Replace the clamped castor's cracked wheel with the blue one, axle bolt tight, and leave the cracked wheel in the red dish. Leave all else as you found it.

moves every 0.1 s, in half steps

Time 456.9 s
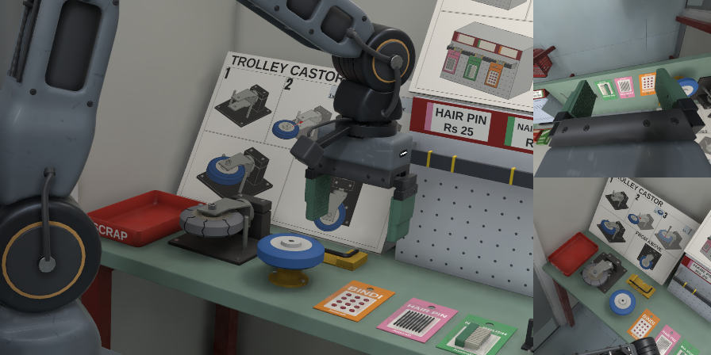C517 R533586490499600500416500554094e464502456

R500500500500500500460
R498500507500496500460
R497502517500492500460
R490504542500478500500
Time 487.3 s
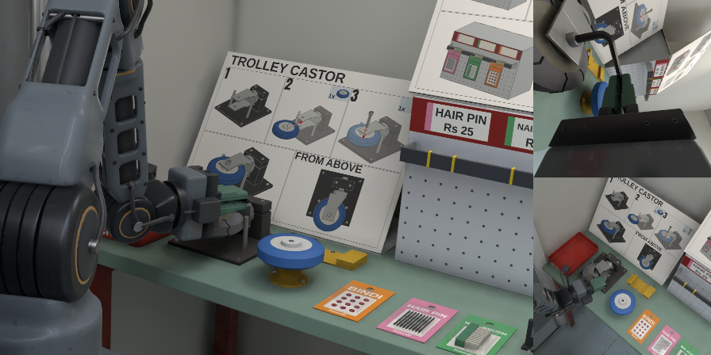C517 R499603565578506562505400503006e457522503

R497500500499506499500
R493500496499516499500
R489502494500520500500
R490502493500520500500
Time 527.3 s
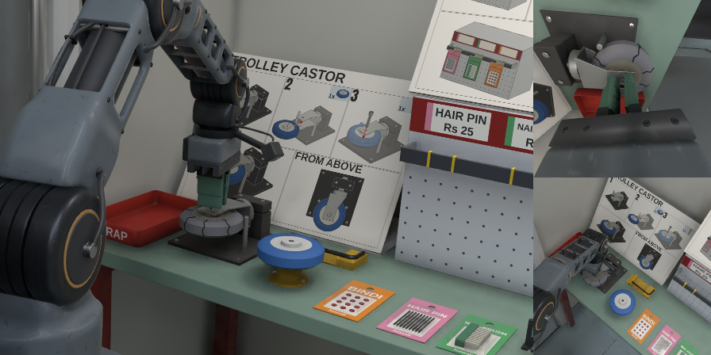C517 R488611578499600500480500402011e467525505

R500496500500386497500
R500496500501388499500
R500496500500386500500
R500494500500386500500
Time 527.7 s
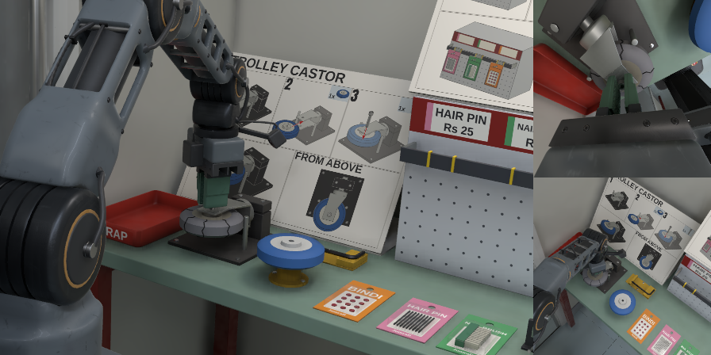C517 R488611578500600499558500419011e467525505

R500494500501394499500
R500494500501434499500
R500494500500474500500
hold
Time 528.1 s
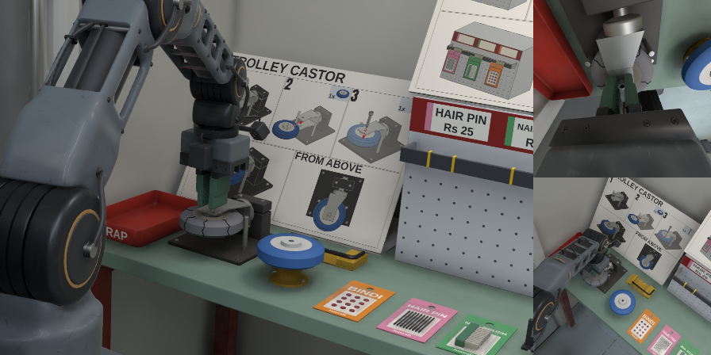C517 R488611578500600500586500448011e467525505

hold
R500500500
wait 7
R500500500500500500510
R500500500500500500509
hold
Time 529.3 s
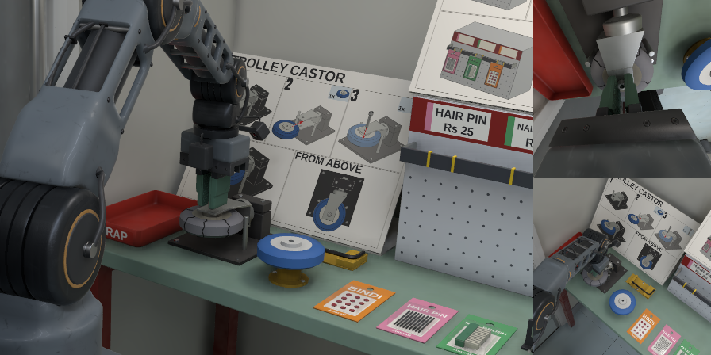C517 R488611578500600500585500448011e467525505

hold
hold
hold
hold
R500498500500528500500
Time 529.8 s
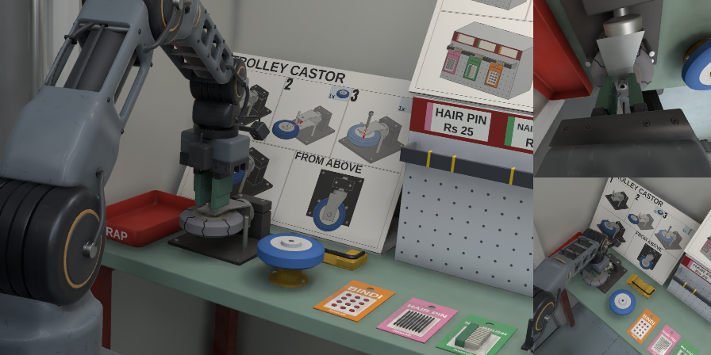C517 R488611578500600500585500448020e467525505

R500496500500572500500
R500496500500602500500
R500498500501614501500
R500500500501614501500
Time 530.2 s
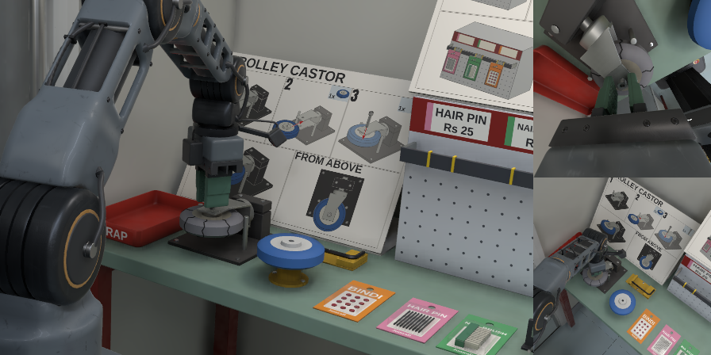C517 R488611578500600500538500407020e467525504

R501500499500614500500
R501500499499614501500
R500500500500614503500
R500500500501612501500
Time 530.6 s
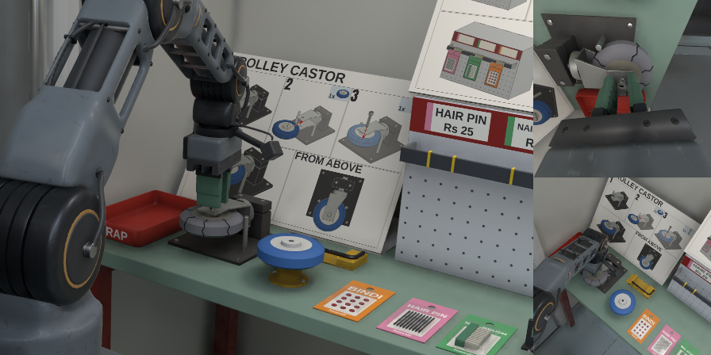C517 R488611578500600500458500409020e467525504

R500500500500614500500
R500500500500614500500
R500500500500614500500
R500500500500612503500
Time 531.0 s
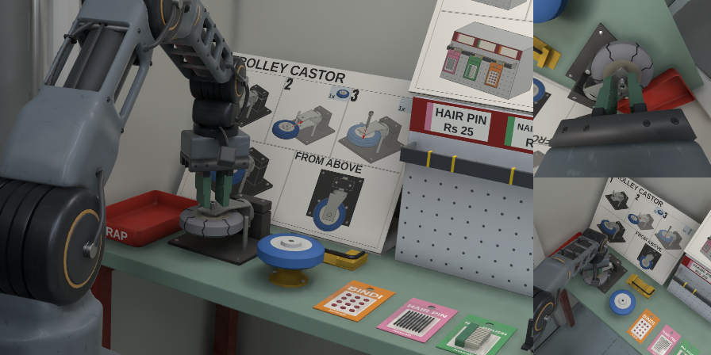C517 R488611578500600500405500470020e467525504

R500500500500614503500
R501502501500614500500
R500500500500614500500
R500500500501614501500
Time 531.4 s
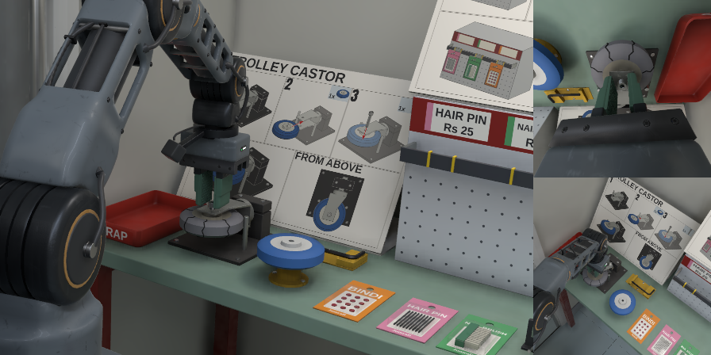C517 R488611578500600500413500549020e467525505

R501500499501614501500
R500500500500614500500
R500500500499612501500
R500500500501612501500
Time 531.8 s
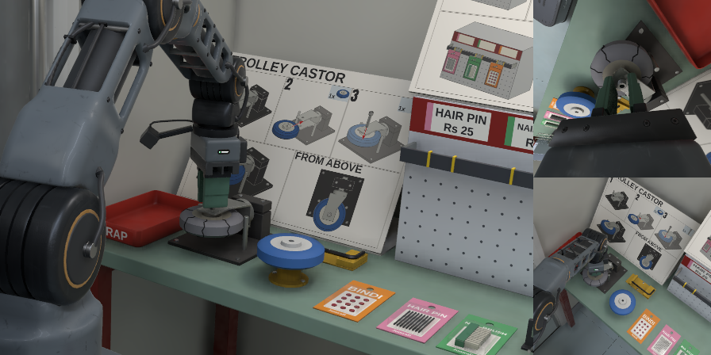C517 R488611578500600500477500597020e467525505

R500502500501614501500
R500500500501614501500
R500500500500614500500
R500500500500614500500
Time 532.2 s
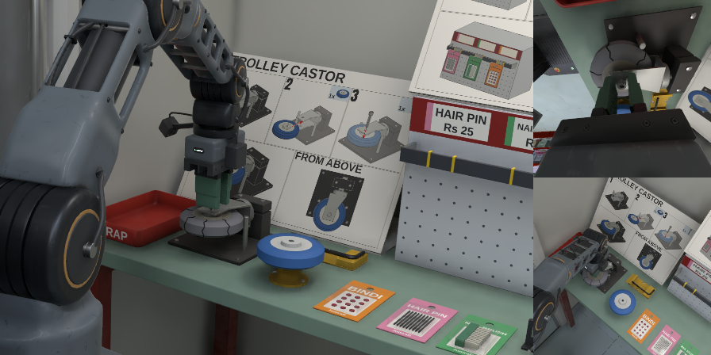C517 R488611578500600500555500583020e467525505

R500500500501614501500
R500500500501614501500
R500500500500614503500
R500500500499586501500
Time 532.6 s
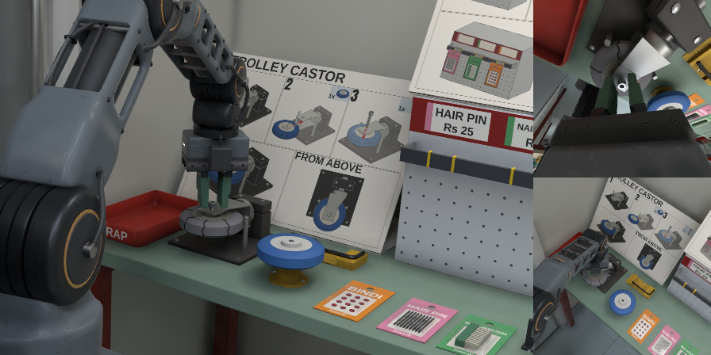C517 R488611578500600500599500516020e467525505

R500502500500540500500
hold
R500500500500500500480
hold
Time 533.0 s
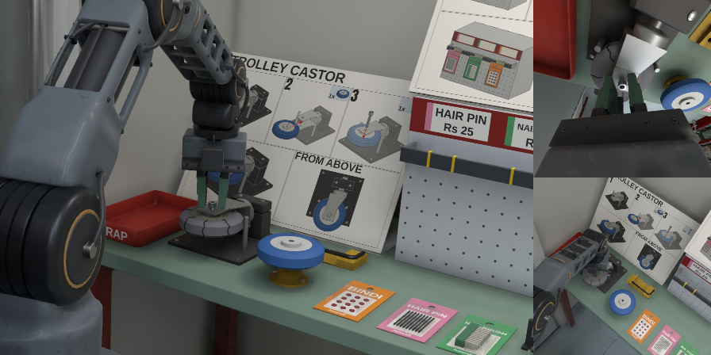C517 R488611578500600500600500498020e467525505

hold
hold
hold
hold
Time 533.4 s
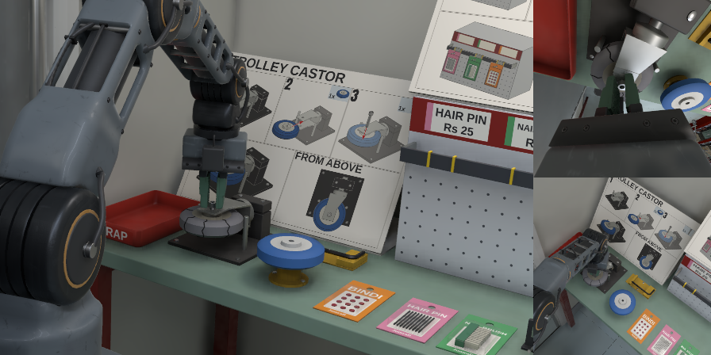C517 R488611578500600500600500498012e467525505

hold
hold
R500500500500454500500
R500500500500410500500
R500498500501388499500
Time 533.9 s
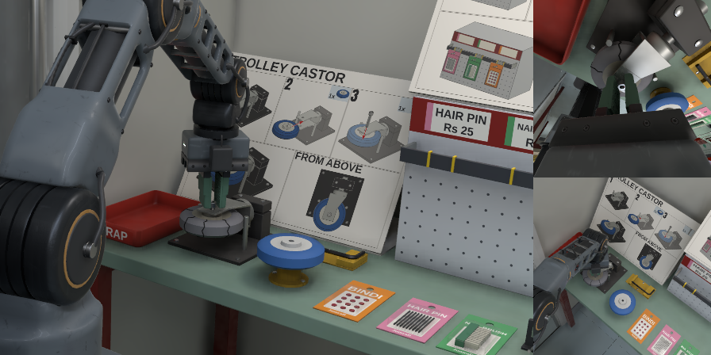C517 R488611578500600500592500538012e467525505

R501498499500386497500
R501498499499386499500
R501498499499386499500
R501498499500386500500
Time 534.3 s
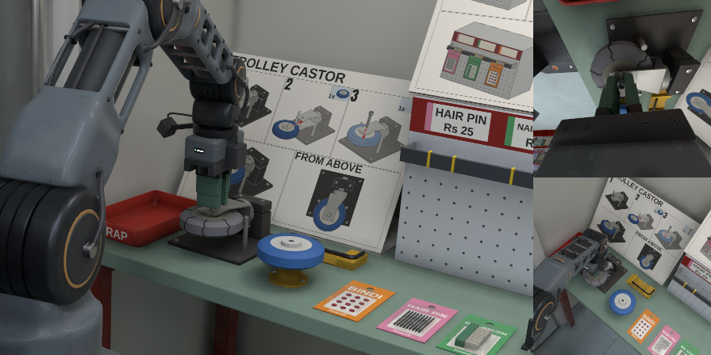C517 R488611578500600500534500594012e467525505

R500498500500388500500
R500498500500386500500
R500498500500386497500
R500498500500388497500
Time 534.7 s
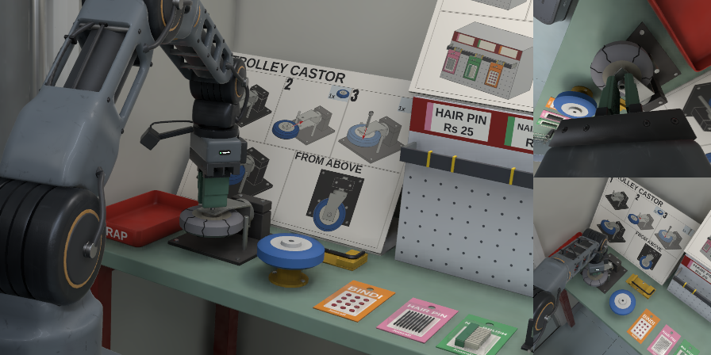C517 R488611578500600500455500589012e467525505

R500498500500386500500
R500496500500386500500
R500496500500386500500
R500496500500386497500
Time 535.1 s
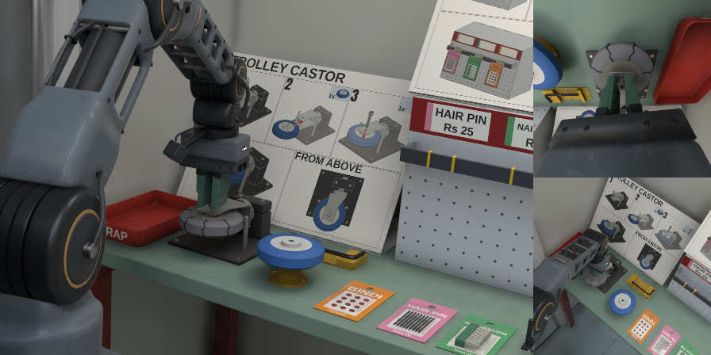C517 R488611578500600500404500528012e467525505

R500496500500386497500
R500496500500386500500
R500496500500386500500
R500496500501386499500
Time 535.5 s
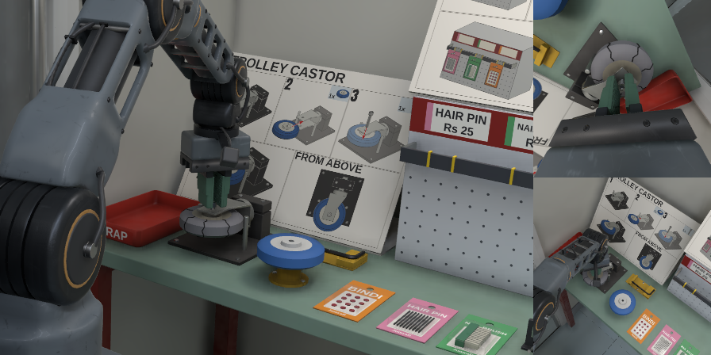C517 R488611578500600500415500448012e467525504

R500496500500386497500
R500496500499386499500
R500496500500386500500
R500496500500388500500
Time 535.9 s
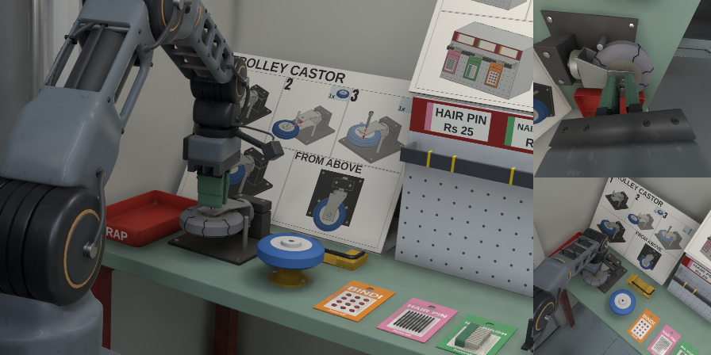C517 R488611578500600500480500402012e467525505

R500494500501388499500
R500494500501386499500
R500494500501386499500
R500494500500386500500
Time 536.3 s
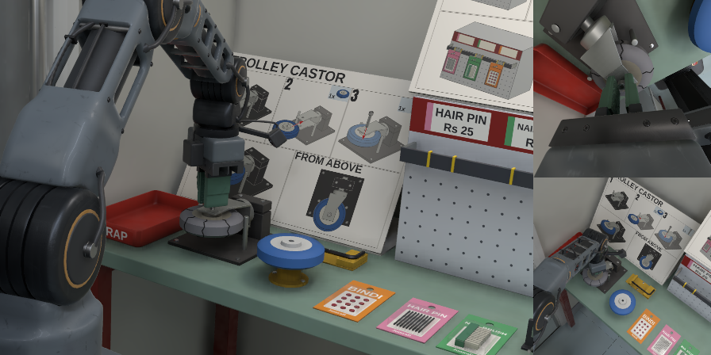C517 R488611578500600500558500418012e467525504

R500494500499394499500
R500494500501432499500
R500494500501472499500
hold
